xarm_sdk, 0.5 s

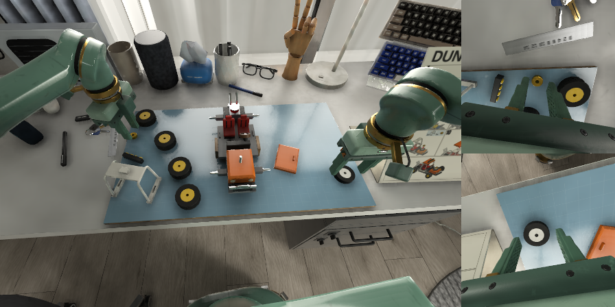R 397 -328 46, 0 1 -100, 9 100 1, 60. L 611 203 41, 0 0 -100, 94 -35 0, 31. Base. Head -9 56. Camera 212 -12 457, 55 -9 -83, -16 -99 0
right.set_servo_cartesian([397.2, -327.7, 45.7, 179.5, -0.2, 174.6])
right.set_gripper_position(466)
left.set_servo_cartesian([611.0, 202.7, 41.3, 179.8, 0.1, 69.3])
left.set_gripper_position(242)
base.move(0.0, 0.0, 0.0)
head.move(-9.3, 56.0)

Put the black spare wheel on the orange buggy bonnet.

right.set_servo_cartesian([397.2, -331.2, 33.7, 180.0, -0.1, 174.5])
left.set_servo_cartesian([611.1, 202.9, 41.3, 179.8, 0.1, 69.3])
